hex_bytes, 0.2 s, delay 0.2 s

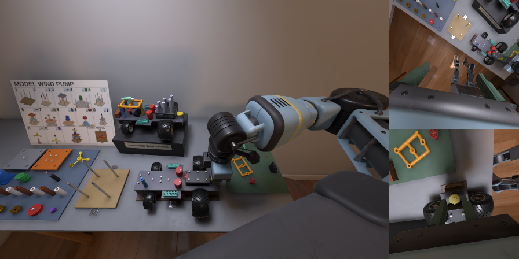R 68 432 216, -1 100 0, 3 0 -100, 34. L -298 71 80, 0 100 0, 94 0 34, 110. Base. Head -20 45. Camera 535, 0 71 71, 100 0 0

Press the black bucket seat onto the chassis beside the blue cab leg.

8D67CD8098008006DBA71800800800800800800000800800800800800
